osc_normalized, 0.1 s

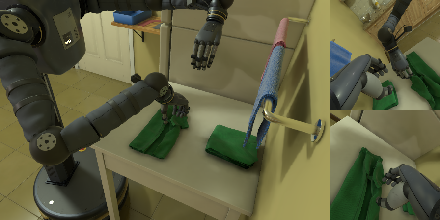R 520 -115 884, 1 1 -100, 50 87 1, 44, tips 15 17 125, 21 76 126, 4 76 126, -13 77 122, -27 78 110. L 598 -44 1076, -4 -8 -100, 30 95 -9, 35, tips 15 -22 124, 21 -72 126, 4 -72 125, -12 -73 122, -27 -75 110. Base. Camera 571 -769 1422, -9 79 -61, 99 14 4

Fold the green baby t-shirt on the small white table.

[0.006, 0.009, -0.004, 0.033, -0.025, 0.001, 0.08, 0.000, 0.000, 0.000, 0.000, 0.000, 0.000, 0.000, 0.000, 0.000, 0.000, 0.000, 0.000, 0.000, 0.000, 0.000, 0.000, 0.000, 0.000, 0.000, 0.000, 0.000, 0.26, 0.000, 0.000, 0.000, 0.000, 0.000, 0.000, 0.000, 0.000, 0.000, 0.000, 0.000, 0.000, 0.000, 0.000, 0.000, 0.000, 0.000, 0.000]
